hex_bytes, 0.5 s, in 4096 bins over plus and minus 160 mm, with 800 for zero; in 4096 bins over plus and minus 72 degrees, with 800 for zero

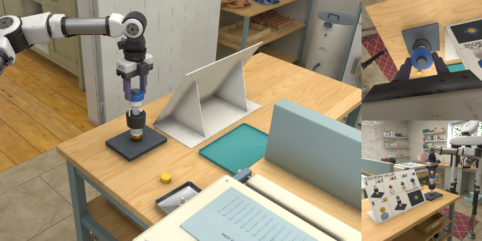R -119 645 1159, -1 100 0, 68 1 74, 53. Base. Camera 845, 2 54 84, 100 -4 0

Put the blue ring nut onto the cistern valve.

8018018047FA808E629F2800800800
